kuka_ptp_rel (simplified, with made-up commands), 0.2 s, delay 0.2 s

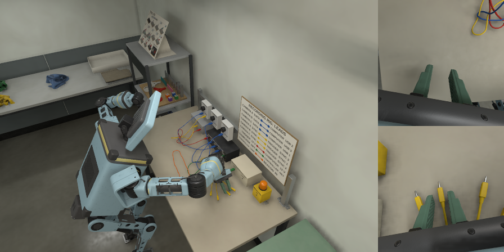R joints 133 36 -115 86 70 -100 135, 597 -369 19, 5 -64 -77, -100 -7 -1, 25. L joints 123 94 -66 136 97 -88 29, 384 380 146, 33 -9 -94, -25 -97 0, 31. Torso joints 303. Base. Camera 17 -1162 1310, 31 71 -63, 90 -43 -4

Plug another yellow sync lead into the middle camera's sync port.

R: GRIP(0.2)
